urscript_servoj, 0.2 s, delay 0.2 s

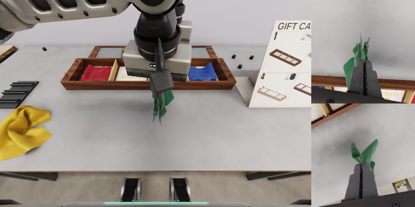R joints 113 17 -102 89 118 -87 -101, 419 -24 185, -10 2 -100, -18 -98 0, 2. L joints 100 15 -80 115 98 -97 90, 322 -6 184, 10 -2 -100, 18 98 0, 2. Torso joints 323. Base. Head 0 52. Camera 115 0 408, 61 0 -79, 0 -100 0
servoj([1.9768, 0.2946, -1.7854, 1.5547, 2.0589, -1.5109, -1.7687]) # right
rq_move(251) # right
servoj([1.7460, 0.2675, -1.3971, 1.9991, 1.7173, -1.6972, 1.5704]) # left
rq_move(249) # left
set_torso([0.323])
set_base([0.000, 0.000, 0.0000])
set_head([0.0002, 0.9093])

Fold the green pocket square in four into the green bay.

servoj([2.0105, 0.3279, -1.7779, 1.5242, 2.0873, -1.5433, -1.6566]) # right
rq_move(253) # right
servoj([1.7634, 0.2809, -1.3519, 1.9455, 1.7398, -1.7286, 1.3525]) # left
rq_move(253) # left
